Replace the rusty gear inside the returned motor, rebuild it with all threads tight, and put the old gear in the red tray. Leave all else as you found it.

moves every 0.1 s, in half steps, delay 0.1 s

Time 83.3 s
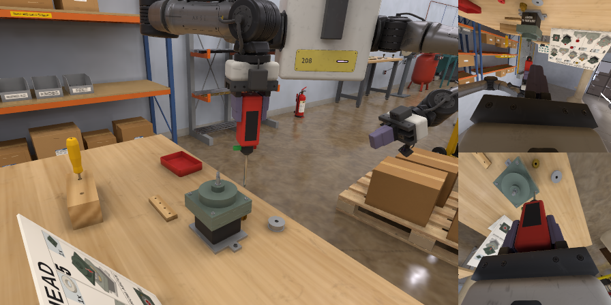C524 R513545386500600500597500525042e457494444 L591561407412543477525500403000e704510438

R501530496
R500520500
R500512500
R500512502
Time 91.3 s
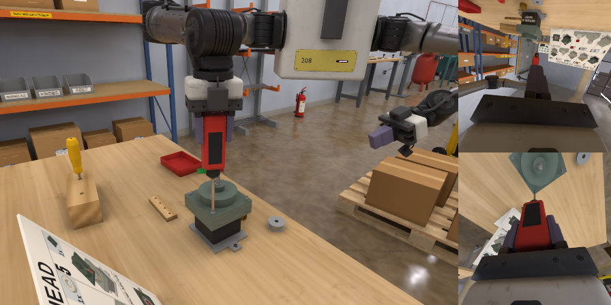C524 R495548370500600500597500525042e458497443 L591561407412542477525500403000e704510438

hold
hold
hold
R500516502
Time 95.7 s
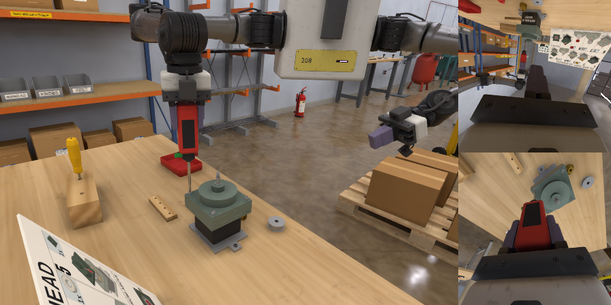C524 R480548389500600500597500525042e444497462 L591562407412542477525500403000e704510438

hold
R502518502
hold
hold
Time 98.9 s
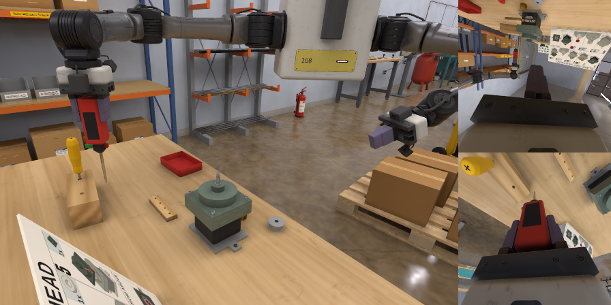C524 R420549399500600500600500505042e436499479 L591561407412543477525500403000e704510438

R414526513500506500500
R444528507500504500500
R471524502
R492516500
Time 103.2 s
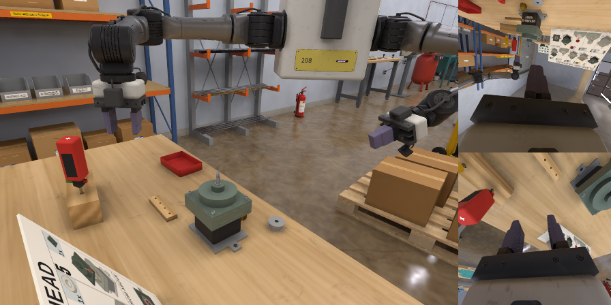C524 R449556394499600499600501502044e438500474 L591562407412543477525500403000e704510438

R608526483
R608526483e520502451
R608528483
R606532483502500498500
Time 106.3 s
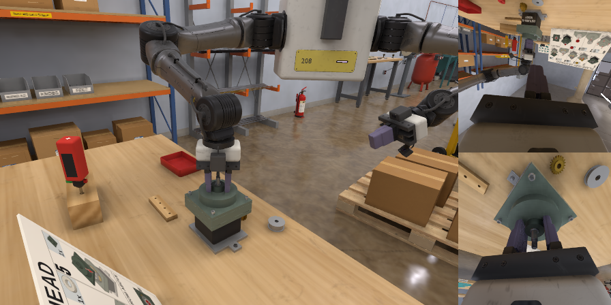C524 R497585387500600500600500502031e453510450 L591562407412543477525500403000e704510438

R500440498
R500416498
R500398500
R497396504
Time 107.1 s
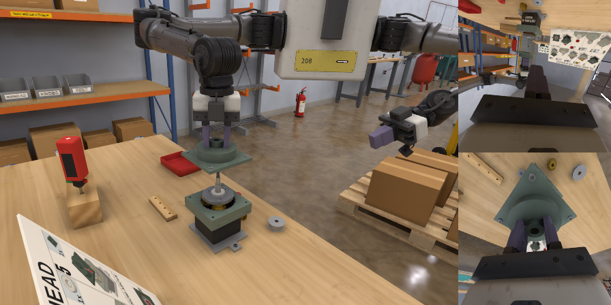C524 R495557391500600500600500502031e446499458 L591561407412543477525500403000e704510438

R460542576e461512570
R459554581e465516572
R457558583e466514579
R457560581
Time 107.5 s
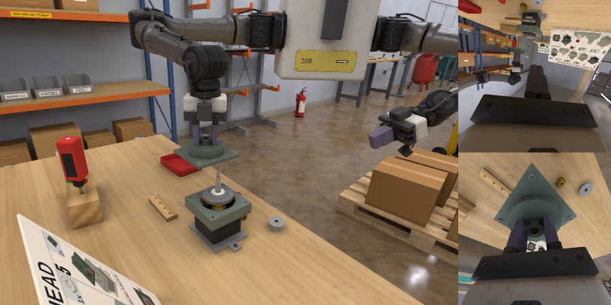C524 R486566407500600500600500502031e438502473 L591562407412543477525500403000e704510438

R461568572
R468580559
R477594542
R484602529
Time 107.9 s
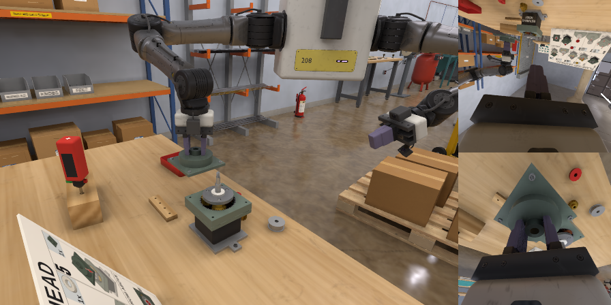C524 R479582421500600500600500502031e435506483 L591562407412543477525500403000e704510438

R491604516
R494598509
R497578504e512522470
R500556502
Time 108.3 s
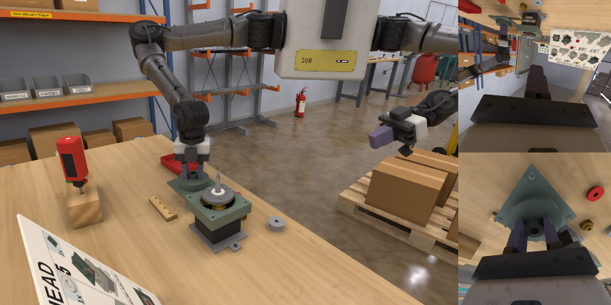C524 R477603424500600501600500502031e437512478 L591562407412543477525500403000e704510438

R500532500
R500518500
hold
hold
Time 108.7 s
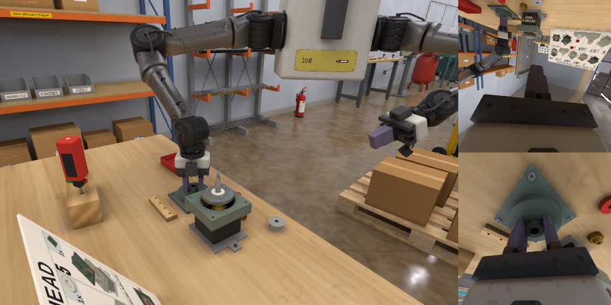C524 R477610424500600500600500502031e438513476 L591562407412543477525500403000e704510438

hold
hold
R498500500500500500510
hold
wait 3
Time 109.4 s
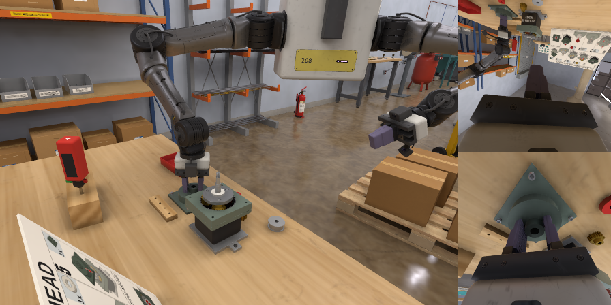C524 R477610424500600500600500502041e438513476 L591562407412543477525500403000e704510438

hold
R500492500500500500486
R500478500
R504452493
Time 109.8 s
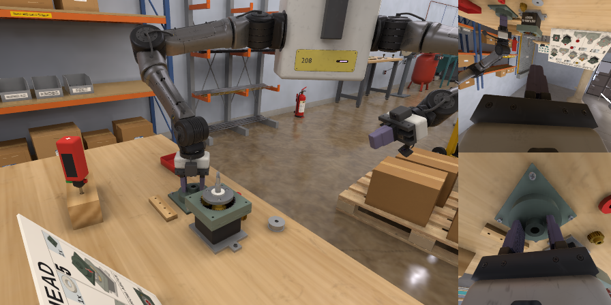C524 R477608424500600500600500502041e438513477 L591562407412543477525500403000e704510438

R512428480
R522414460
R533416439
R539422426e519484447
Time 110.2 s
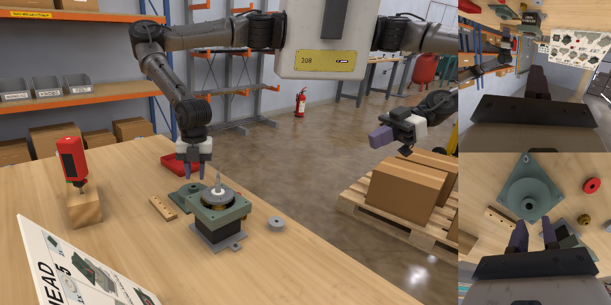C524 R481592417500600500600500502027e438509476 L591562407412543477525500403000e704510438

R543426419e523480439
R541428417e527480436
R543430419e532482435
R542440423e536482434
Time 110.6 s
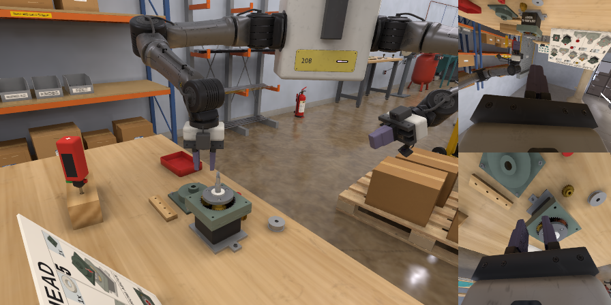C524 R490577400500600500600500502027e443505462 L591562407412543477525500403000e704510438

R539460430
R529494447
R520532463
R510560480
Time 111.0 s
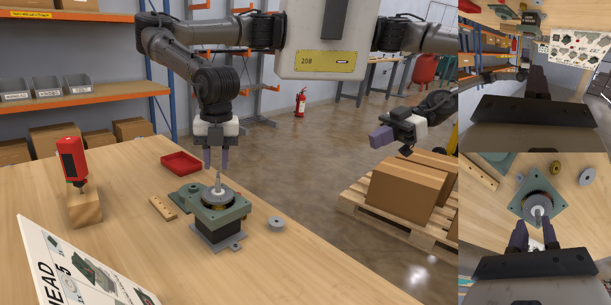C524 R496574388500600501600500502027e450505452 L591562407412543477525500403000e704510438

R504566491
R500556498
R500538502
R500520500
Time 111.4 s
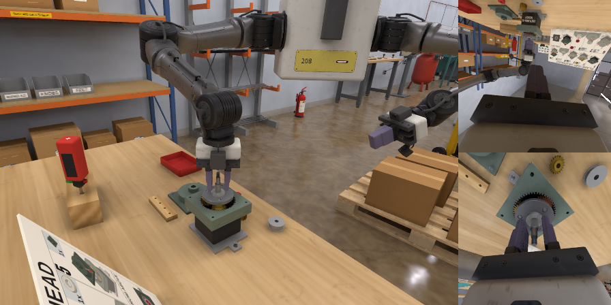C524 R497586387500600501600500502027e453510449 L591562407412543477525500403000e704510438

R500508500
R500502500
hold
R500500500500500500473
R500500500
hold
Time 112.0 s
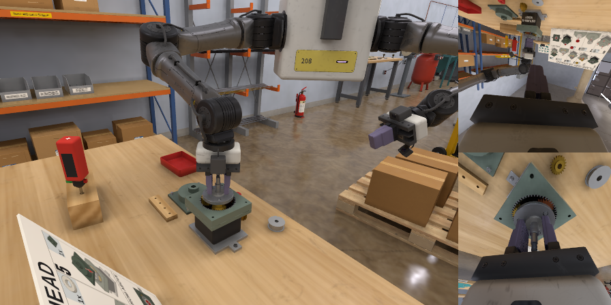C524 R497587387500600500600500502027e453511449 L591562407412543477525500403000e704510438

hold
hold
hold
hold
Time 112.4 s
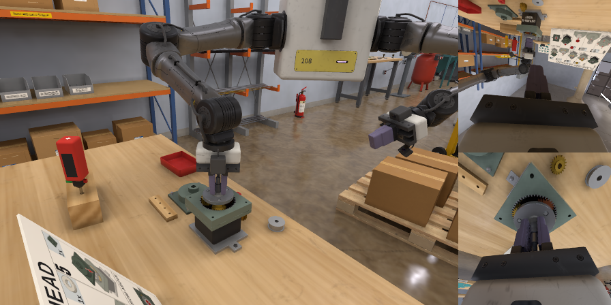C524 R497587387500600500600500502013e453511449 L591562407412543477525500403000e704510438

hold
R500486500
R502472500
R516462493
R534464484e514482480
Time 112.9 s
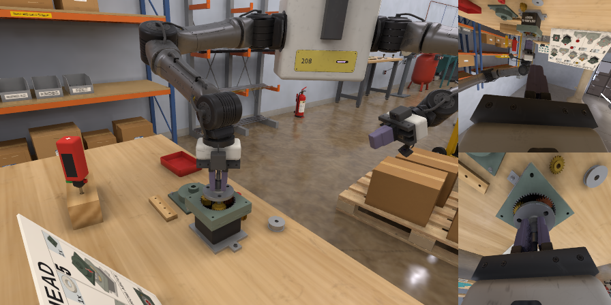C524 R498583387500600500600500502013e453509449 L591562407412543477525500403000e704510438

R563484472e535490458
R583506464
R596528458
R598542459
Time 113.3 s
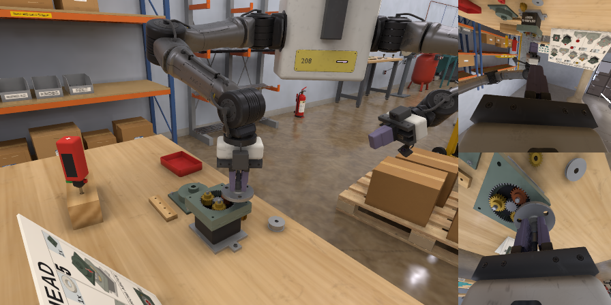C524 R513583380500600501600500502013e463510439 L591562407412543477525500403000e704510438

R589562463
R576576468
R558590475e570552467
R540596482e564552476
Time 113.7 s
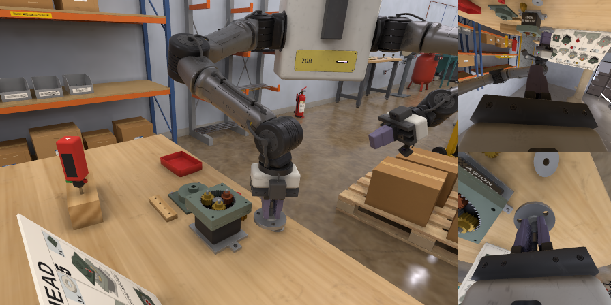C524 R530598374500600501600500502013e479520429 L591562407412543477525500403000e704510438

R520584490e545546489
R507564497e527538497
R498540500500500500500e514524501
R498520500
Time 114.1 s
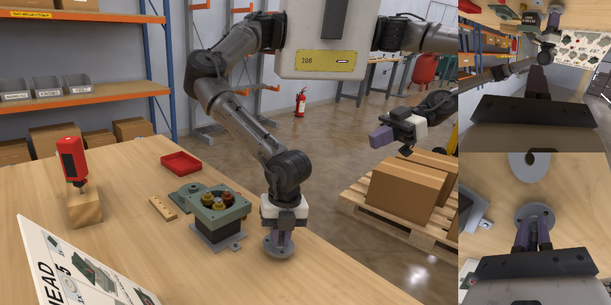C524 R533613373500600501600500502013e486528428 L591562407412543477525500403000e704510438

R498506498
hold
hold
hold
R500500500500500500511
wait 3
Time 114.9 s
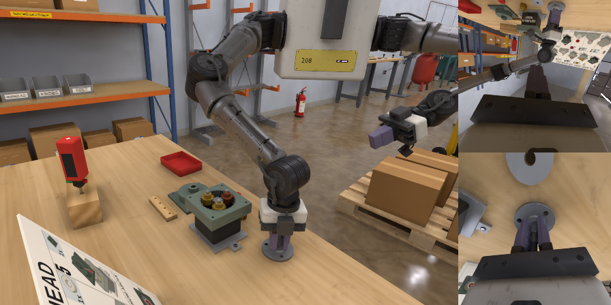C524 R532614373500600501600500502013e487529428 L591562407412543477525500403000e704510438

hold
hold
R500494500500500500506
R500480500
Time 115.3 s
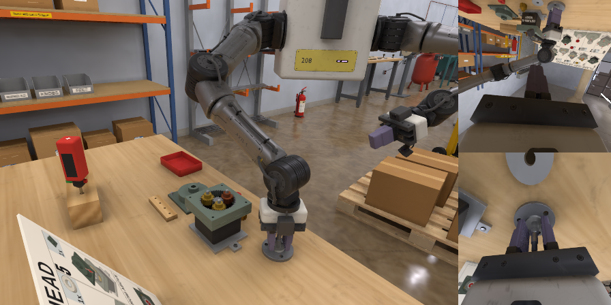C524 R532614373500600501600500502029e487528428 L591562407412543477525500403000e704510438

R496454501
R491428502
R478412508e455446509
R462408517e443440517
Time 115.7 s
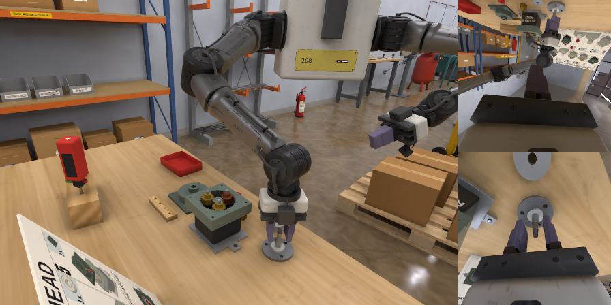C524 R531603373500600500600500502030e480521429 L591562407412543477525500403000e704510438

R440418527
R421436535
R409456539
R402472541500500500500
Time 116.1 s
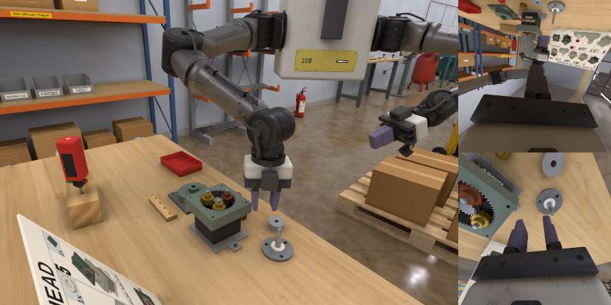C524 R518587379500600500600500502030e465512437 L591562407412543477525500403000e704510438

R406486540
R417494536e448486553
R440504527e466492538
R467514514e484498519
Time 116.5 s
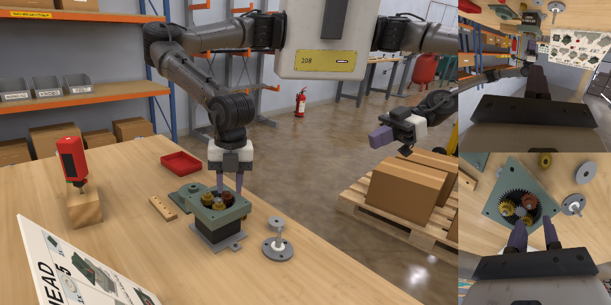C524 R500584386500600500600500502030e453509449 L591562407412543477525500403000e704510438

R487518505
hold
hold
hold
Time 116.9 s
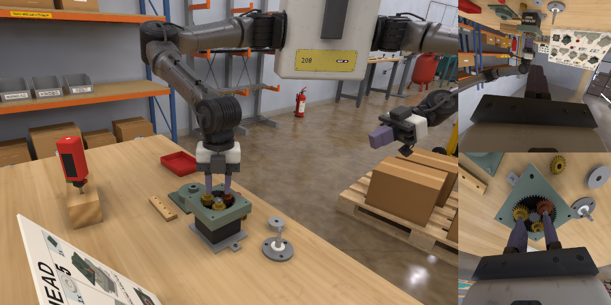C524 R497587387500600500600500502030e453510449 L591562407412543477525500403000e704510438

hold
hold
R509492506
R518486514
R523492519
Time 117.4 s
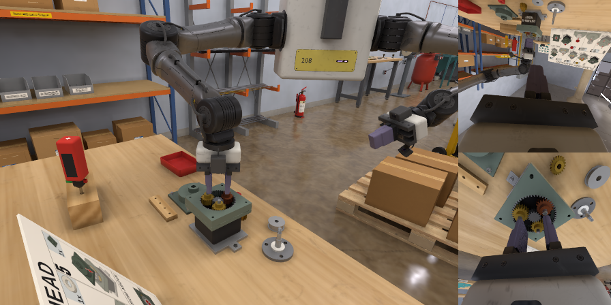C524 R498586388500600500600500502030e453509450 L591562407412543477525500403000e704510438

R523504519
R518524514
R509540506
R504540503
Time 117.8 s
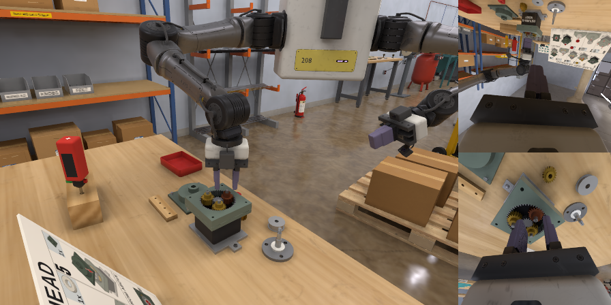C524 R502588391500600500600500502030e453511449 L591562407412543477525500403000e704510438

R500526500
R500512500
hold
hold
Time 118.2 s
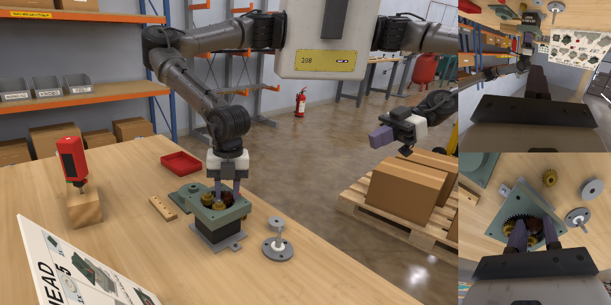C524 R502593392500600500600500502030e454513449 L591562407412543477525500403000e704510438

R500498500500500500470
hold
hold
hold
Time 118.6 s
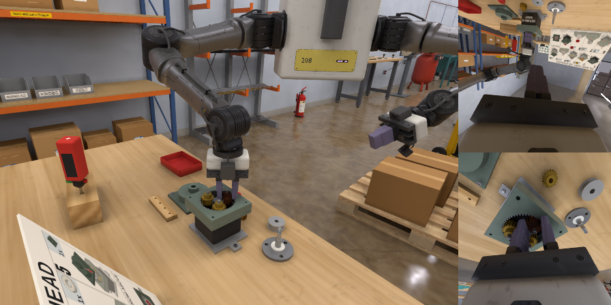C524 R502593392500600500600500502017e454513449 L591562407412543477525500403000e704510438

hold
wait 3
R500486498
R500470500
R500452500
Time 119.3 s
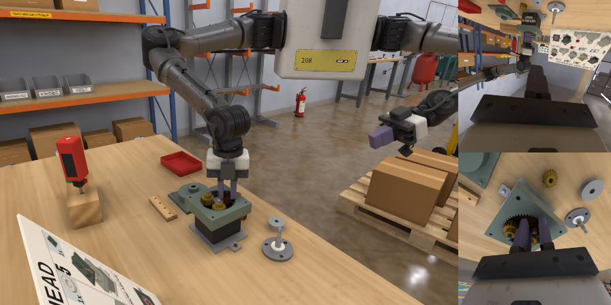C524 R502592392500600500600500502017e454513449 L591562407412543477525500403000e704510438

R497446505500502500500
R487454524500506500500
R476470548500510500500e467478542
R463490574500516500500
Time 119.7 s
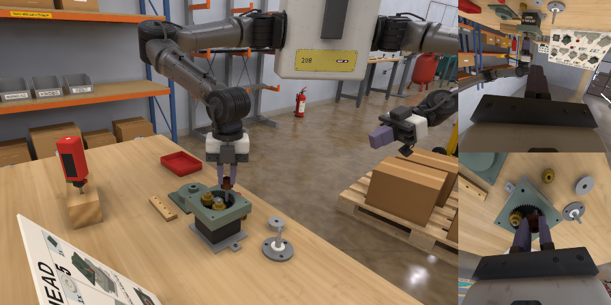C524 R500582395500600500600500499017e449508455 L591561407412543477525500403000e704510438

R453502592500522500500
R449514602502528500500
R451518602502530500500
R451522600500532500500
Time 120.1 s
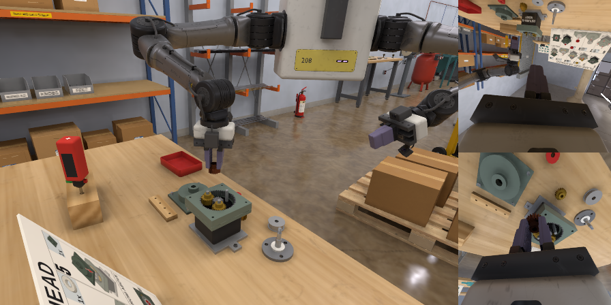C524 R491582414500600500598500483017e439507473 L591562407412543477525500403000e704510438

R450522598500534500500
R449526600500534500500
R449526600500534498500
R452528598500536498500
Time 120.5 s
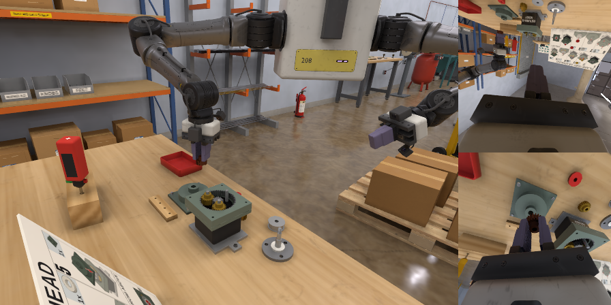C524 R480587434500600499592500460017e433505494 L591562407412543477525500403000e704510438

R450528598502536500500
R450528598502534500500
R452528598500532500500e501480594 Le498500500
R452530598500528500500e506480591
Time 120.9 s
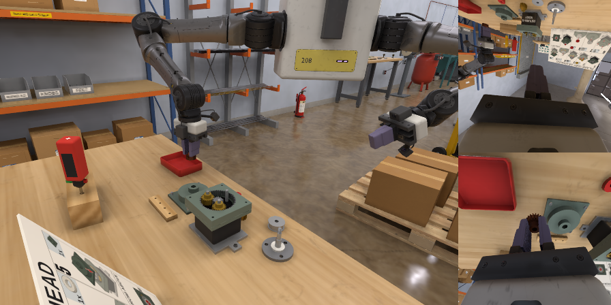C524 R469593454500600500578500438017e431501513 L591562407412543477525500403000e704510438

R452532594500526500500e508480583
R456534587500522500500
R463532572500516500500
R476528548500510500500
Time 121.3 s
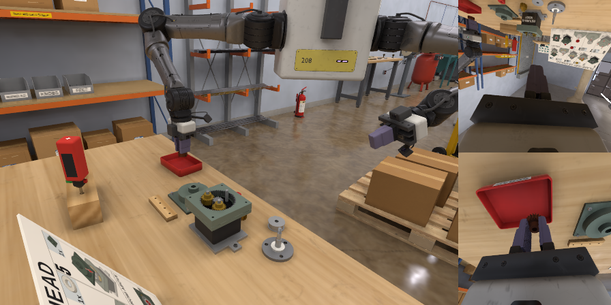C524 R460600473500600500566500425017e433497527 L591562407412543477525500403000e704510438

R487520524
R496512507
hold
hold
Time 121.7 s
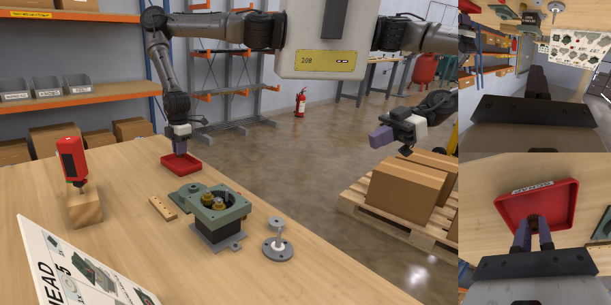C524 R458604478500600500564500423017e433497527 L591562407412543477525500403000e704510438

hold
R500512500
R500526500
R500536500e493510462
R500536498e492512458
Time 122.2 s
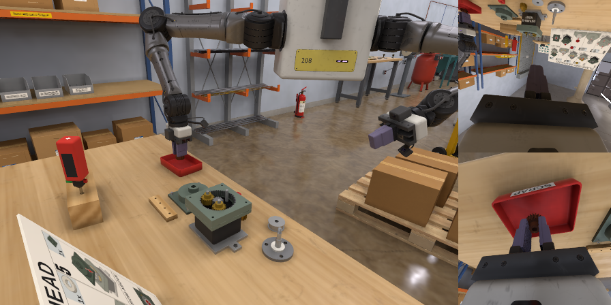C524 R457607478500600500564500423017e433498525 L591562407412543477525500403000e704510438

R500528500e495510466
R500518500e496508479
Re498504489
hold
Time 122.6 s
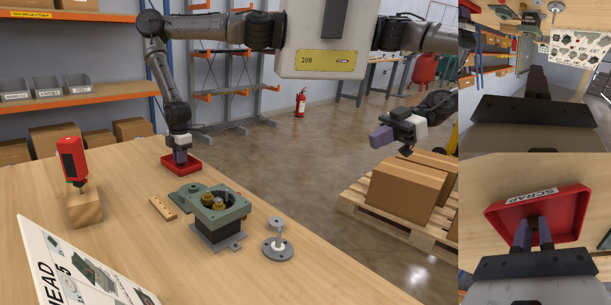C524 R457613478500600500564500423017e432500518 L591562407412543477525500403000e704510438

hold
R500500498500502500510
hold
R500502500500500500500
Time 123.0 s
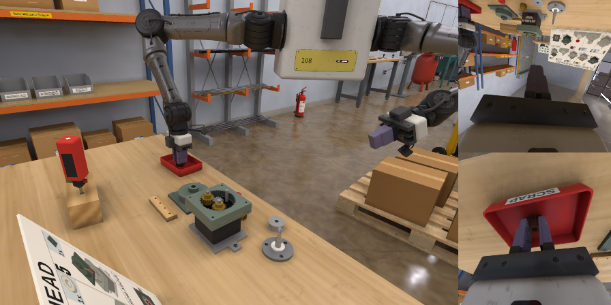C524 R457613478500600500563500423017e432500518 L591562407412543477525500403000e704510438

hold
hold
hold
R500496500500500500503
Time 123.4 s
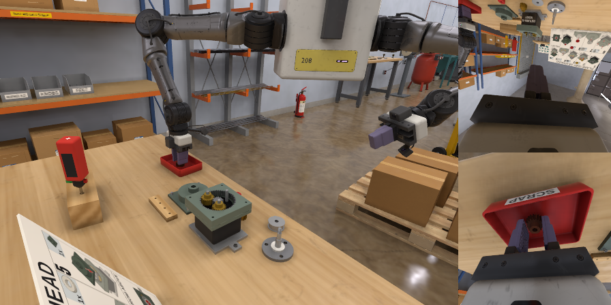C524 R457613478500600500564500423027e432500517 L591562407412543477525500403000e704510438

R500486500
R502478498
R511474486
R523474468500500502500
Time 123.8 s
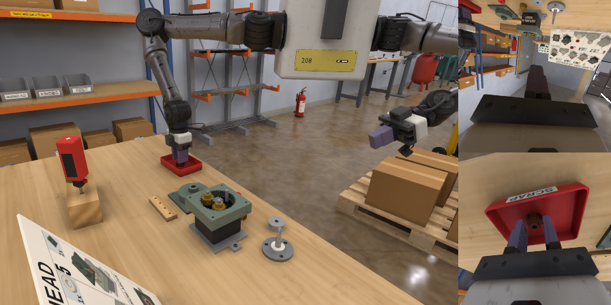C524 R458610478500600500564500423030e432498520 L591562407412543477525500403000e704510438

R542480445
R555486428497500504500
R564490417497500504500
R567494413495500505500
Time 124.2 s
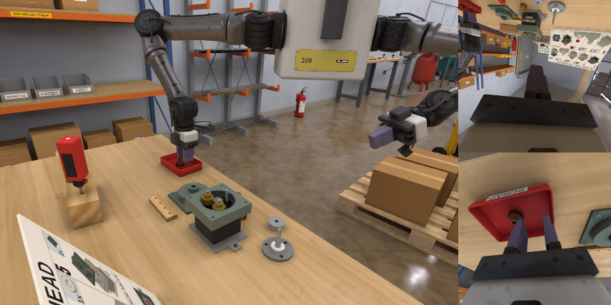C524 R467606466498600499564500423030e431503509 L591562407412543477525500403000e704510438

R567496413495500505500
R567496413495500505500
R567496413497500505500
R567496413497500505500
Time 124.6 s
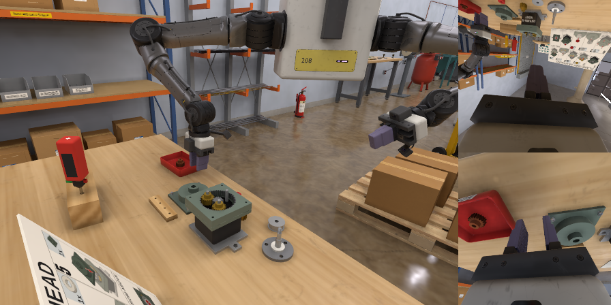C524 R481605448494600496564500423030e434511489 L591562407412543477525500403000e704510438

R567496412495500505500e534526395
R565498413495500505500
R567496413495500505500
R567496413495500503500
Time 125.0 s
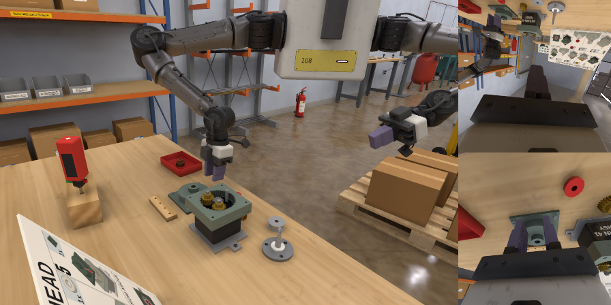C524 R495604430490599493564501423030e442516468 L591562407412543477525500403000e704510438

R567498413495500503500
R564502415497500504500e558514414
R558506424497500504500
R549512439
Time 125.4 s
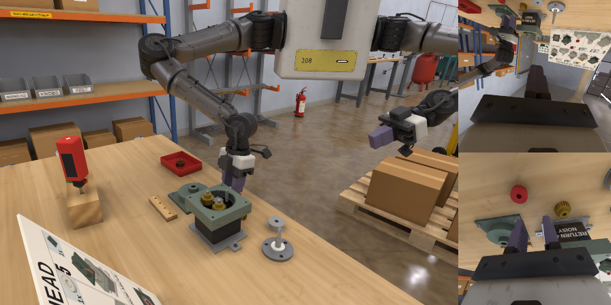C524 R509604412488599490564500423030e454519451 L591562407412543477525500403000e704510438

R530518461498500502500
R514520482
R503512495
hold
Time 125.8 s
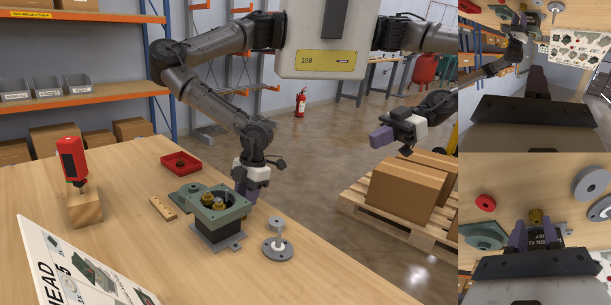C524 R514607405487599489563500423030e458522446 L591562407412543477525500403000e704510438

R500500500
hold
hold
R498512498
R499522496
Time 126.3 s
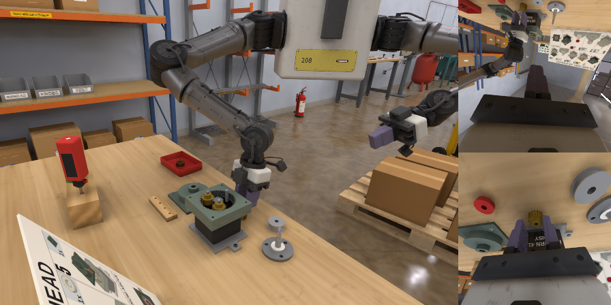C524 R514608405487599489564500423030e459523446 L591562407412543477525500403000e704510438

R500526498
R500520500
R500512500
R500504500
